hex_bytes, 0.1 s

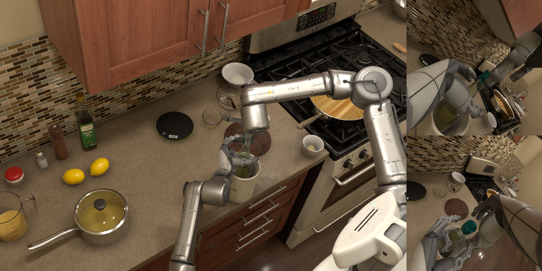R 254 1152 963, -1 100 0, 41 0 91, 62, tips 12 12 134, 26 89 135, 7 90 135, -11 44 71. L 250 1210 959, 83 18 53, 54 0 -84, 79, tips 11 -3 134, 26 -99 136, 7 -99 135, -11 -44 71. Camera 1457, 6 77 64, 100 -8 0

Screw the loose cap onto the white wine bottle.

7FC8007C08008008006778008008008008008008008008008008008008008008008008008003BD800800800800800800800800800800800800
